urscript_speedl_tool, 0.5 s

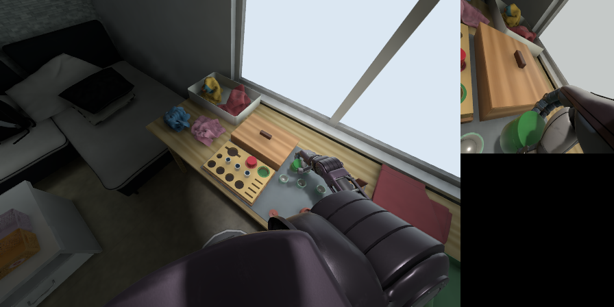R 317 626 347, 1 100 8, -1 -8 100, 45, tips 13 5 105, 20 63 105, 5 63 105, -8 34 48, -18 34 44. Base. Head -21 57. Camera 1510, 0 84 54, 100 0 0

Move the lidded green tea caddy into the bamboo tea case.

speedl(in_tool([0.219, -0.008, 0.013, -0.18, 0.01, 0.01]), a=5)
rq_move(160)
set_thumb([0.000, 0.000, 0.000])
set_index([0.000, 0.000, 0.000])
set_middle([0.000, 0.000, 0.000])
set_ring([0.000, 0.000, 0.000])
set_little([0.000, 0.000, 0.000])
set_base([0.000, 0.000, 0.000])
set_head([0.00, 0.00])
